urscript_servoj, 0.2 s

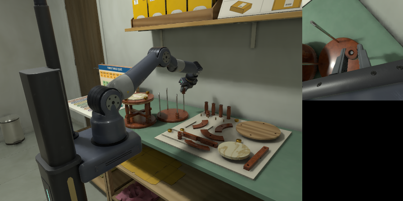R joints -1 73 31 42 65 -82, 771 148 181, 23 61 -76, 93 -36 -1, 23. Torso joints 574. Base. Camera -372 -746 583, 65 70 -31, 72 -69 -7
servoj([-0.0171, 1.2816, 0.5327, 0.7295, 1.1430, -1.4338])
rq_move(201)
set_torso([0.574])
set_base([0.000, 0.000, 0.0000])

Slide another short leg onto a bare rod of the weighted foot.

servoj([-0.0173, 1.3354, 0.5370, 0.7469, 1.0993, -1.4760])
rq_move(252)
set_base([0.000, 0.000, -0.0001])
